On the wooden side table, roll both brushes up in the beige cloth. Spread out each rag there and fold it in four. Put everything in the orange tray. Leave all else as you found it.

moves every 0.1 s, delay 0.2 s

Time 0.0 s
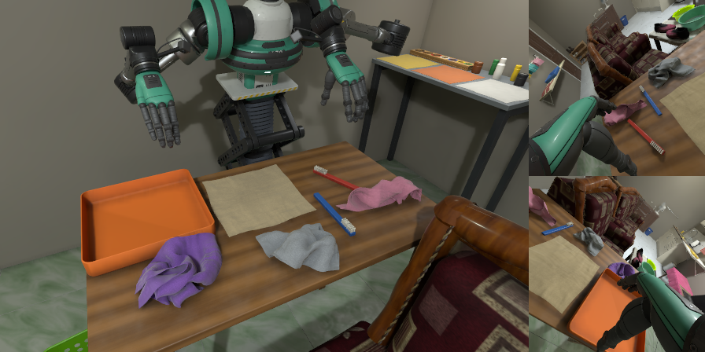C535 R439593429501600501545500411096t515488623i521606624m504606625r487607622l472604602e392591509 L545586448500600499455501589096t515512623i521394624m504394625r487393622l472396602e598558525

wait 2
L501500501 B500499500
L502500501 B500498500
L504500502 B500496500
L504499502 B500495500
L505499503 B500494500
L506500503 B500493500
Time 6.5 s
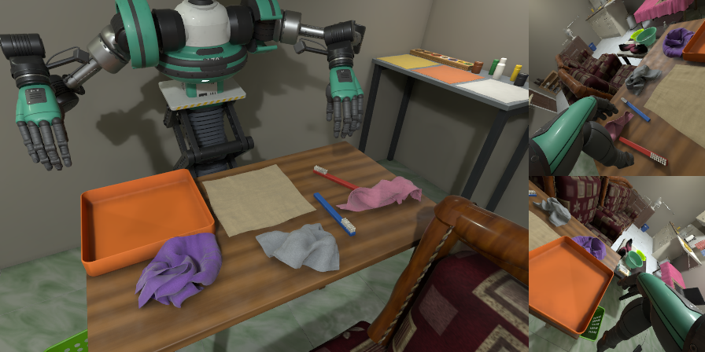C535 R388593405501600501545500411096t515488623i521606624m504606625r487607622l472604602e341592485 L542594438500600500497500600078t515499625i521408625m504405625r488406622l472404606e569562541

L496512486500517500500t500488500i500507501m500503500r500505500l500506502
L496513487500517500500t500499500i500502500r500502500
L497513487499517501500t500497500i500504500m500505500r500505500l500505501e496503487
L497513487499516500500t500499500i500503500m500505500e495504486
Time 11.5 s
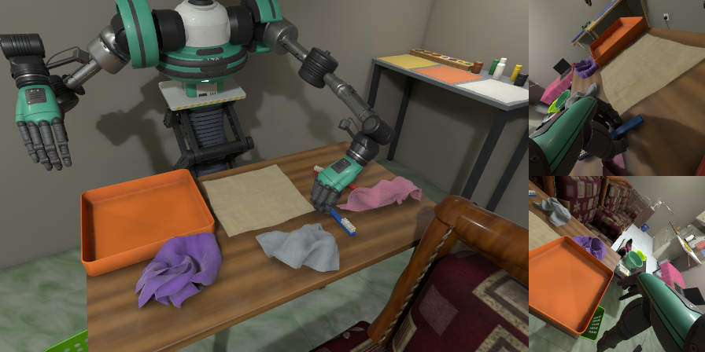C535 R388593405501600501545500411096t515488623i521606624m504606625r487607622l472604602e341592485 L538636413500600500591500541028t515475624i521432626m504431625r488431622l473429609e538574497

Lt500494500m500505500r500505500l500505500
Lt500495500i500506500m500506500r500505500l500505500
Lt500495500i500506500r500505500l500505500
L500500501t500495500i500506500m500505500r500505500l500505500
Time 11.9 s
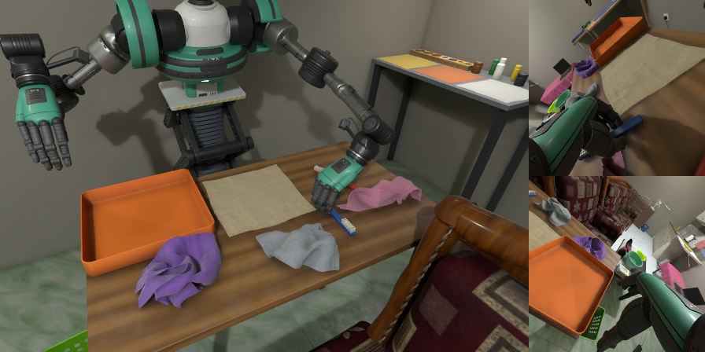C535 R388593405501600501545500411096t515488623i521606624m504606625r487607622l472604602e341592485 L539636413500600501591500541018t515470625i521438626m504437625r488437622l472435609e538574497

Lt499499500i500502500m500506500r500505500l500505500
Li500501499r500503500l500505500
Lt500491497i500505498m500501499r500501499l500505500
Lt501483495i500508497m500501498r500502499
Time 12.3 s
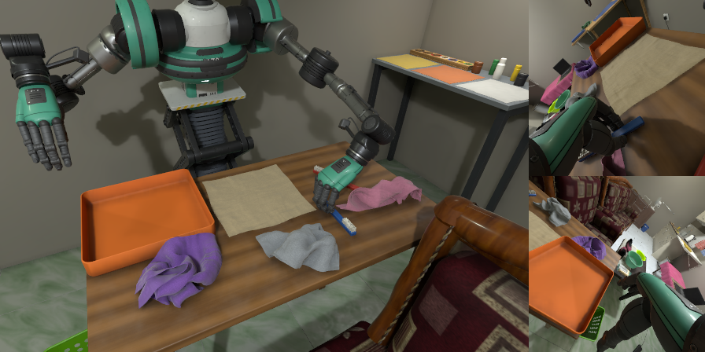C535 R388593405501600501545500411096t515488623i521606624m504606625r487607622l472604602e341592485 L538636413500600500591500541013t515470625i521441626m504442626r488441622l472441609e539574498

Lt502478493i500510497m500503498
Lm500504498r500502499
hold
Lt501481494i499511496m500505498r500503499
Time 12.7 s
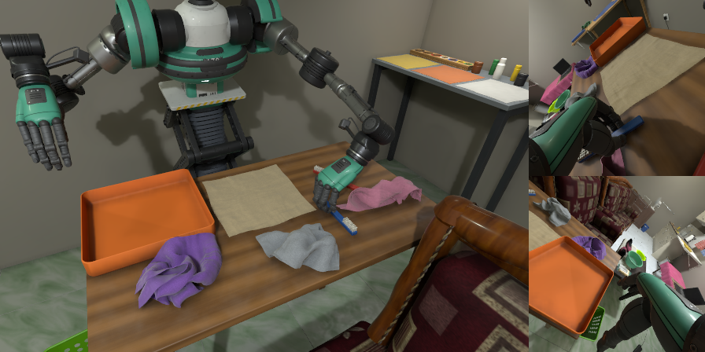C535 R388593405501600501545500411096t515488623i521606624m504606625r487607622l472604602e341592485 L539636414500600500591500541011t515468625i522442626m504441626r488441622l472445609e539574498

Lr500502499
hold
hold
L500496500
L500492500
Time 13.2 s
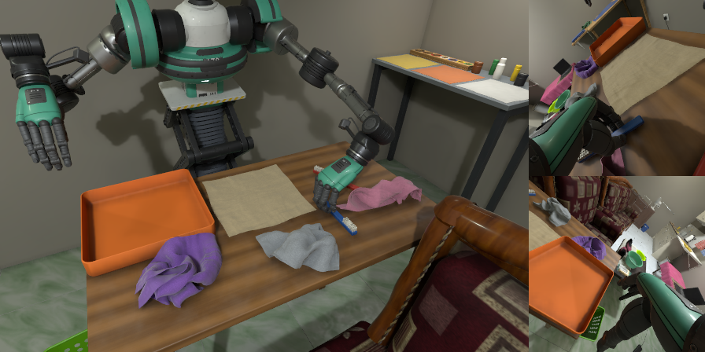C535 R388593405501600501545500411096t515488623i521606624m504606625r487607622l472604602e341592485 L539636414500600500591500541011t515468625i522442626m504441625r487441621l472445609e539574498

L499489500499499500500
L498488500
L498488500
L498488500500499500500
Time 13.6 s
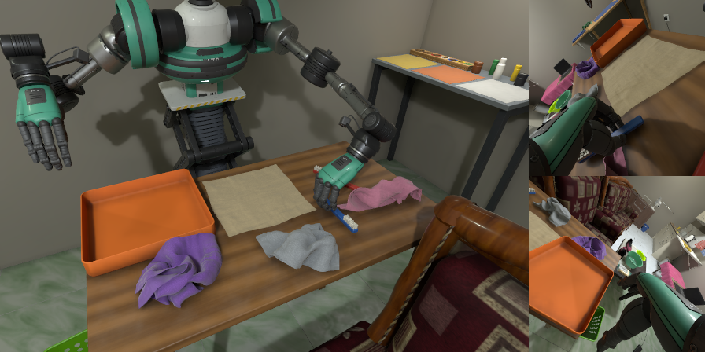C535 R388593405501600501545500411096t515488623i521606624m504606625r487607622l472604602e341592485 L538634413500600500591500541011t515467625i522442626m504441625r487441621l472445609e540574499

L497490499500497500500
L496491499500495500500
L492492499500493500500
L490492499500490500500
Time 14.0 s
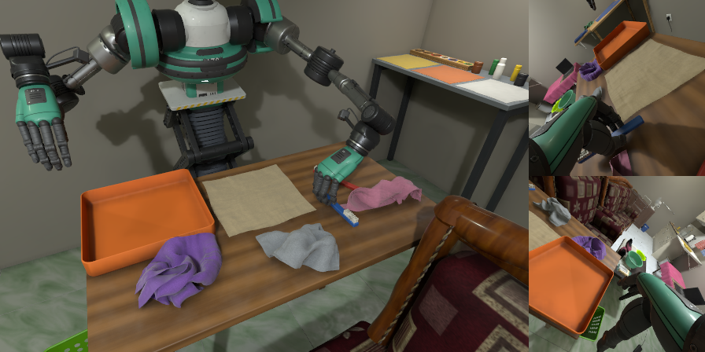C535 R388593405501600501545500411096t515488623i521606624m504606625r487607622l472604602e341592485 L537629413500600500590500544011t515467625i522442626m504441625r487441621l472445609e544574502

L487493499500487500500
L486493499500485500500
L483493499500484500500
L482494498500483500500
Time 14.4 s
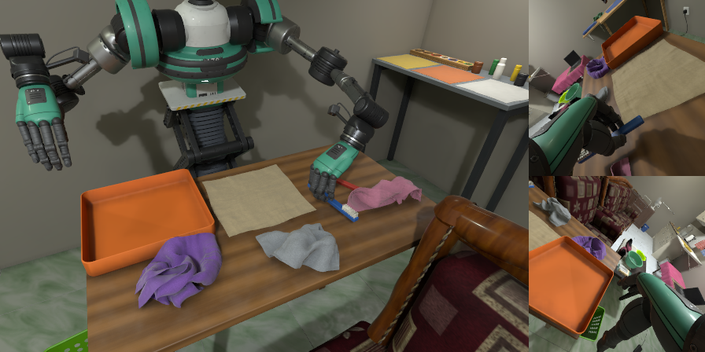C535 R388593405501600501545500411096t515488623i521606624m504606625r487607622l472604602e341592485 L533626413500600500582500557011t515467625i522442626m504441625r487441621l472445609e549576507

L480495498500482500500e509499511
L480495498500481500500e509497509
L480495498500481500500
L481496498500481501500
